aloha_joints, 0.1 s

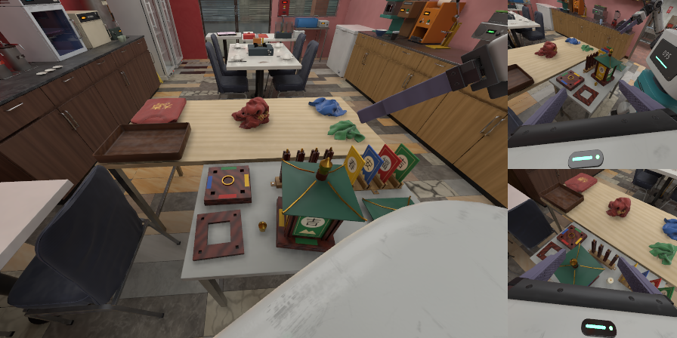R joints 109 123 -56 131 -66 89 12, 286 -440 446, 68 11 -72, 7 -99 -8, 128. L joints 44 65 -12 99 -48 90 -31, 415 236 436, 5 -90 -44, -94 -20 29, 128. Torso joints 397. Base. Head -32 45. Camera 139 -43 608, 60 -37 -71, -53 -85 0
[0.775, 1.131, -0.217, 1.727, -0.832, 1.576, -0.539, 1.00, 1.895, 2.145, -0.983, 2.283, -1.152, 1.560, 0.213, 1.00, 0.397, 0.000, 0.000, 0.000, -0.557, 0.787]

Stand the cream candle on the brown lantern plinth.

[0.775, 1.132, -0.217, 1.728, -0.832, 1.575, -0.538, 1.00, 1.925, 2.230, -1.102, 2.292, -1.171, 1.497, 0.079, 0.69, 0.397, 0.000, 0.000, 0.000, -0.554, 0.787]
